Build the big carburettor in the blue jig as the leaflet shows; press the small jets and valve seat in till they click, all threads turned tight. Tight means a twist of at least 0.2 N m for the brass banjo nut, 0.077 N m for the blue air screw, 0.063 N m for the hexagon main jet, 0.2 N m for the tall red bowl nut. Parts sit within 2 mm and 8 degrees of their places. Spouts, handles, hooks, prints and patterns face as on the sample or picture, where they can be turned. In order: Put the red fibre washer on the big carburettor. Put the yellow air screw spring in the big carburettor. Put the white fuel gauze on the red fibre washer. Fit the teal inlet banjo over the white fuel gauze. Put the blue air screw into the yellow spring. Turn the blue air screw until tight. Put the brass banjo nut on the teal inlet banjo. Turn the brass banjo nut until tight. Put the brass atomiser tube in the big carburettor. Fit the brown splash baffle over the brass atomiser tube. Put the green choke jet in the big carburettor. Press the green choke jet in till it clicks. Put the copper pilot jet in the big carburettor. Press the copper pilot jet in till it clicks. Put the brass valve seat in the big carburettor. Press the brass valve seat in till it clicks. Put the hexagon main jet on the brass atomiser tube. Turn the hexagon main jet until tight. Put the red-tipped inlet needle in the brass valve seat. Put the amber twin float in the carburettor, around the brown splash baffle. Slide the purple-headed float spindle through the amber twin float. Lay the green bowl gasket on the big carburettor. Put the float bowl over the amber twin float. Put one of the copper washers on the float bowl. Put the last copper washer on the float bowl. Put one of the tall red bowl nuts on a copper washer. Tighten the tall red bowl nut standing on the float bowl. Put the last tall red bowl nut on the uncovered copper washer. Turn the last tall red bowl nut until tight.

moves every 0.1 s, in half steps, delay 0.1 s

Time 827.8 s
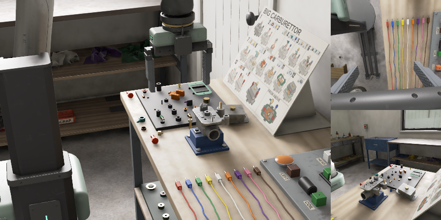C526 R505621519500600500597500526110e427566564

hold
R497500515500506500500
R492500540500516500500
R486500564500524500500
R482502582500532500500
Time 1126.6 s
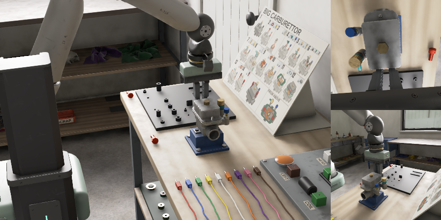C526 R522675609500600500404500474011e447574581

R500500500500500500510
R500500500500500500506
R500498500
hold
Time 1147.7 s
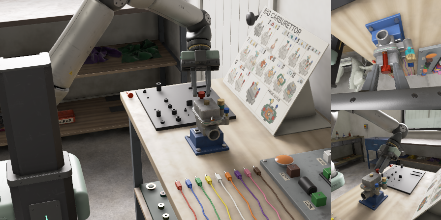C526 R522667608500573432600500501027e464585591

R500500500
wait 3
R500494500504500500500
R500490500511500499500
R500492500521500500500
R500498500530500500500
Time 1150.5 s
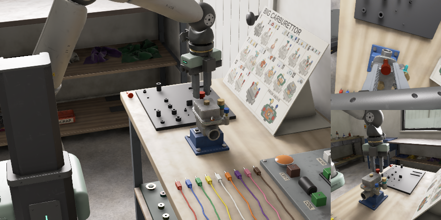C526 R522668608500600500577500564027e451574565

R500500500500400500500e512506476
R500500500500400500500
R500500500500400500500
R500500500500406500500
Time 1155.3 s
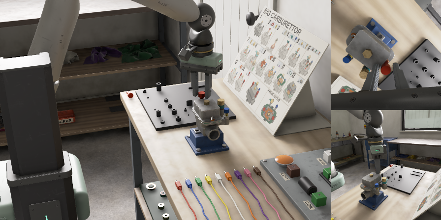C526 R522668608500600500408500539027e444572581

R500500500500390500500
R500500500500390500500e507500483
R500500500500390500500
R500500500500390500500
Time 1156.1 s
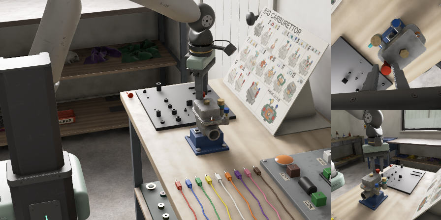C526 R522668608500600500471500404027e446572576

R500500500500390500500
R501500497500390500500
R500498500500390500500
R500500500500392500500
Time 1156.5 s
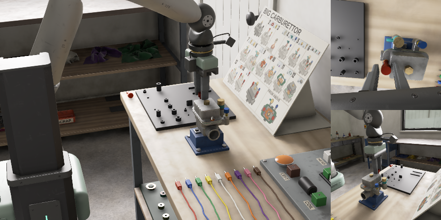C526 R522668608500600500552500414027e447573573

R500500500500392500500e509502482
R500500500499390498500
R500500500499390498500
R498500501500390500500
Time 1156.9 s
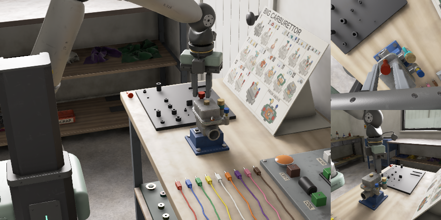C526 R522668608500600500598500480027e449573569

R500500500500390500500e511506478
R500500500500390500500
R500500500500390500500
R500500500500390500500
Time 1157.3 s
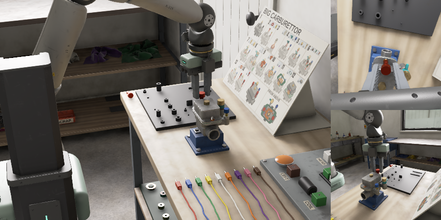C526 R522668608500600500580500560027e450574565

R502500499500390500500
R500500500500390500500e514508475
R500500500500390500500
R500502500500390500500
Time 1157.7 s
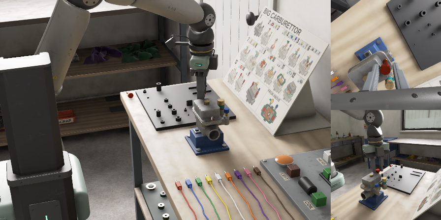C526 R522668609500600500509500600027e453575561

R500500500500398500500e515510472
R500500500500436500500
hold
hold
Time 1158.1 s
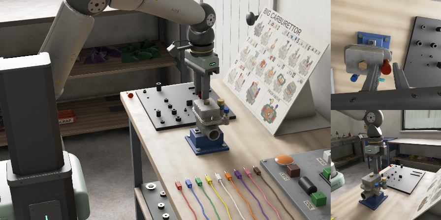C526 R522668608500600500452500588027e456577556

R500500500500500500500
hold
R500500500500500500491
R500500500500504500500
R500500500500512500492
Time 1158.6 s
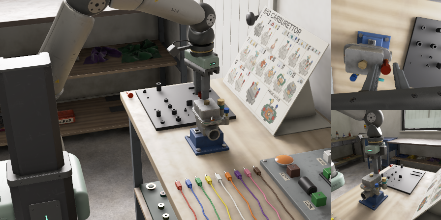C526 R522668608500600500451500587018e456577556

R500500500500550500500
R498500501500590500492
R498500501500606500500
R498500501500608500500e487492523
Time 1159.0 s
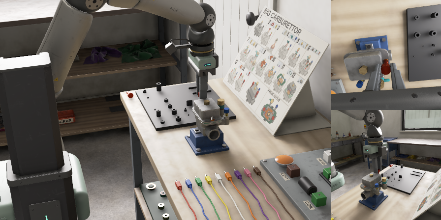C526 R522668608500600500487500599017e454576559

R498500501500610500500
R498500501500610500500
R498500501500610500500
R498500501500610500500
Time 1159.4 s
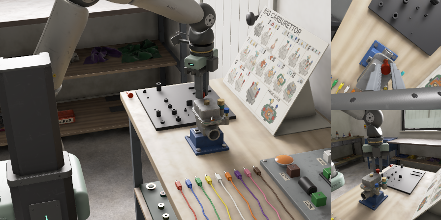C526 R522668608500600500564500577017e451574564

R498500501500610500500e494496514
R499500503500610500500
R499500503500610500500
R499500503500610500500
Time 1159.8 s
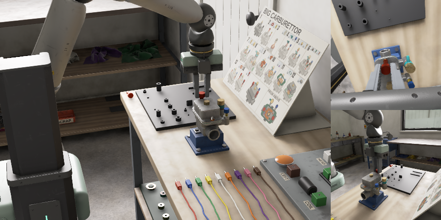C526 R522668608500600500600500504017e449573568

R501500502500610500500
R501500502500610500500e494500510
R501500502500610500500
R501500502500610500500
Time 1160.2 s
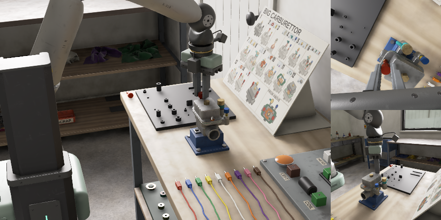C526 R522668608500600500570500428017e448573572

R501500502500610500500
R501500502500610500500
R501500502500610500500e498498508
R501500502500610500500
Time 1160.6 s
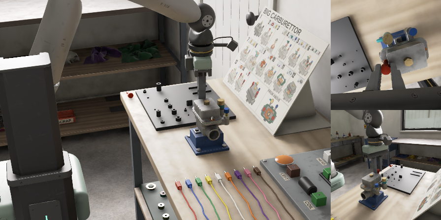C526 R522668608500600500494500400017e446573575

R500500500500610500500
R500500500500610500500
R500500500500610500500
R500500500500610500500
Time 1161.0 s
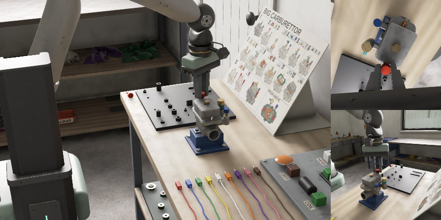C526 R522668608500600500422500438017e445572577

R500500500500610500500e498500508
R500500500500610500500
R500500500500610500500
R500500500500602500500
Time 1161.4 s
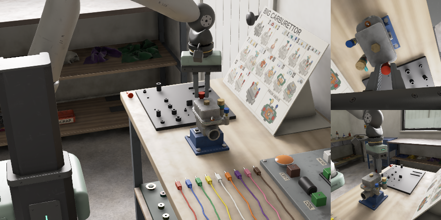C526 R522668608500600500401500517017e444572580

R500500500500564500500
hold
hold
hold
